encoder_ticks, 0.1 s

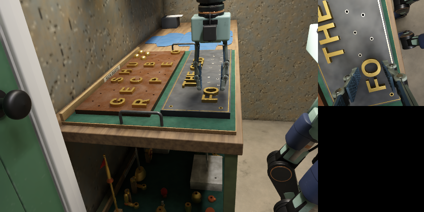R joints 16 26 34 131 -29 30 -49, 377 87 916, 0 0 -100, -100 0 0, 52. Torso joints 396. Base. Camera 327 777 1202, 26 -85 -46, -96 -24 -9
2231,2342,2434,3536,1718,2392,1486,52,396,0,0,2048

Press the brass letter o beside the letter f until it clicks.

2237,2336,2440,3535,1728,2400,1482,30,396,0,0,2048
